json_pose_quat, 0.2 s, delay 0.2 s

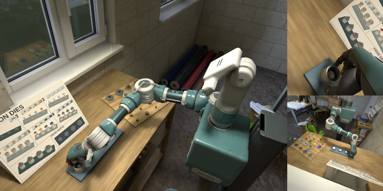R 548 211 49, 0 0 -100, 93 38 0, 32, tips 15 14 125, 15 78 125, 6 43 72, -10 41 62, -21 39 56. Base. Camera 118 525 889, 30 -70 -65, -90 -44 6
{"arm": {"position": [0.548, 0.211, 0.049], "rotation": [0.003, -0.558, -0.830, 0.000], "gripper": 0.032, "thumb": [0.015, 0.014, 0.125], "index": [0.015, 0.078, 0.125], "middle": [0.006, 0.043, 0.072], "ring": [-0.010, 0.041, 0.062], "little": [-0.021, 0.039, 0.056]}, "base": [0.000, 0.000, 0.000]}

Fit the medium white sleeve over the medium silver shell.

{"arm": {"position": [0.552, 0.143, 0.086], "rotation": [0.003, -0.562, -0.827, -0.001], "gripper": 0.038, "thumb": [0.015, 0.010, 0.125], "index": [0.015, 0.083, 0.126], "middle": [0.007, 0.044, 0.074], "ring": [-0.010, 0.040, 0.066], "little": [-0.021, 0.039, 0.058]}}
